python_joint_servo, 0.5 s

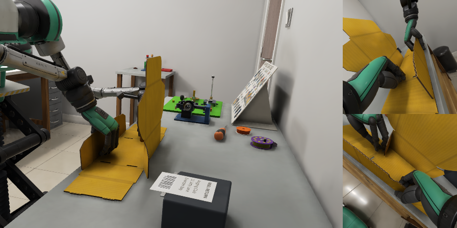R joints 95 40 -110 114 49 -54 79, 456 -39 17, -18 10 -98, 96 24 -15, 0, tips 18 42 123, 24 54 124, 4 53 123, -12 50 120, -28 55 109. L joints 22 22 -7 89 88 -69 -72, 523 121 25, 19 -51 -84, -29 79 -54, 0, tips 11 -50 120, 22 -42 122, 4 -55 127, -12 -51 121, -27 -53 109. Torso joints 213. Base. Camera 818 -753 344, -21 94 -26, 97 24 8
right.servo_j([1.653, 0.700, -1.928, 1.984, 0.863, -0.936, 1.377])
right.gripper.move(0.000)
right.move_thumb(0.018, 0.042, 0.123)
right.move_index(0.024, 0.054, 0.124)
right.move_middle(0.004, 0.053, 0.123)
right.move_ring(-0.012, 0.050, 0.120)
right.move_little(-0.028, 0.055, 0.109)
left.servo_j([0.377, 0.390, -0.118, 1.551, 1.531, -1.203, -1.256])
left.gripper.move(0.000)
left.move_thumb(0.011, -0.050, 0.120)
left.move_index(0.022, -0.042, 0.122)
left.move_middle(0.004, -0.055, 0.127)
left.move_ring(-0.012, -0.051, 0.121)
left.move_little(-0.027, -0.053, 0.109)
torso.move(0.213)
base.move(0.000, 0.000, 0.000)

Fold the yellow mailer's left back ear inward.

right.servo_j([1.635, 0.688, -1.939, 1.963, 0.863, -0.925, 1.372])
right.move_thumb(0.020, 0.076, 0.104)
right.move_index(0.020, 0.039, 0.117)
right.move_middle(0.005, 0.047, 0.121)
right.move_ring(-0.012, 0.049, 0.120)
left.servo_j([0.338, 0.309, -0.178, 1.637, 1.355, -1.001, -1.099])
left.move_thumb(0.012, -0.044, 0.122)
left.move_index(0.022, -0.049, 0.125)
left.move_middle(0.004, -0.051, 0.126)
left.move_ring(-0.012, -0.050, 0.121)
